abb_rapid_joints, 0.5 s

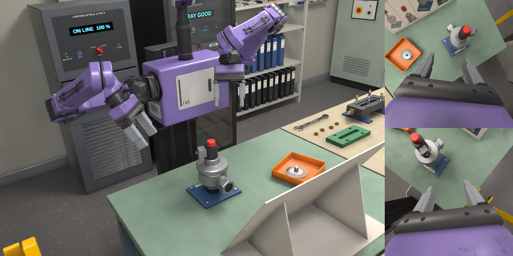R joints 103 90 106 109 77 109 -56, 452 -381 236, 35 36 -87, 71 -70 0, 70. L joints 143 15 71 99 103 67 19, 457 -86 263, 39 -33 -86, -65 -76 0, 69. Torso joints 676. Camera 1247 -690 666, -78 45 -44, 53 85 -7
T_ROB_R: MoveAbsJ [103.1,90.1,106.4,109.1,76.9,109.4,-55.9], vmax, fine, tool0;
T_ROB_R: g_MoveTo 69.6;
T_ROB_L: MoveAbsJ [142.6,15.0,70.5,99.2,103.1,66.7,19.3], vmax, fine, tool0;
T_ROB_L: g_MoveTo 69.4;
Set_torso [676.0];

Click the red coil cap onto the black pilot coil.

T_ROB_R: MoveAbsJ [103.1,90.1,106.4,109.2,76.8,109.4,-55.8], vmax, fine, tool0;
T_ROB_L: MoveAbsJ [143.2,16.3,70.4,100.7,103.4,67.6,19.1], vmax, fine, tool0;
